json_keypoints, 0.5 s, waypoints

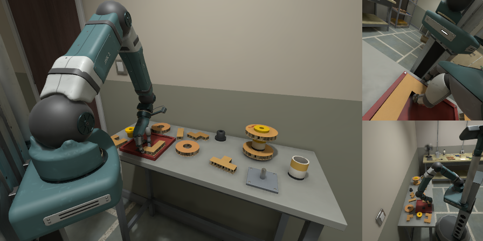R 296 238 31, 11 -17 -98, -82 -57 1, 18, tips 15 23 124, 15 68 125, 6 44 68. Base. Camera 113 -414 439, 45 81 -38, 87 -49 -1
{"arm": {"points": [283.4, 258.4, 148.7, 311.7, 248.9, 30.9, 280.7, 227.3, 31.3], "thumb": [14.9, 23.0, 124.1], "index": [15.2, 67.8, 125.4], "middle": [6.3, 43.8, 67.5]}, "base": [0.0, 0.0, 0.000]}

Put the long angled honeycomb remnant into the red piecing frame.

{"arm": {"points": [283.3, 256.5, 146.6, 305.5, 243.0, 28.9, 286.4, 229.7, 29.1], "thumb": [14.7, 25.4, 124.1], "index": [15.5, 65.0, 125.2], "middle": [6.2, 43.9, 67.4]}}
